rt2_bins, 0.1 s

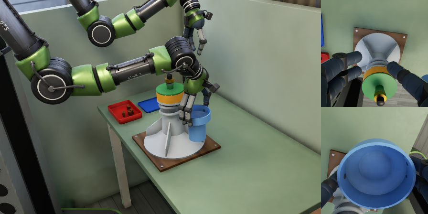R 584 -26 243, 0 0 -100, -59 -81 0, 83, tips 0 -48 145, 12 51 147, -12 51 147. L 587 264 364, -1 -1 -100, 56 -83 0, 34, tips 0 26 146, 12 -25 146, -12 -25 147. Base. Camera 580 -921 759, -11 87 -47, 99 8 -8

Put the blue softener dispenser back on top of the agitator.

0 123 138 144 128 128 148 118 128 128 128 128 128 128 128 128 128 128 128 128 128 128 128 186 128 128 128 128 128 128 128 128 128 128 128 128
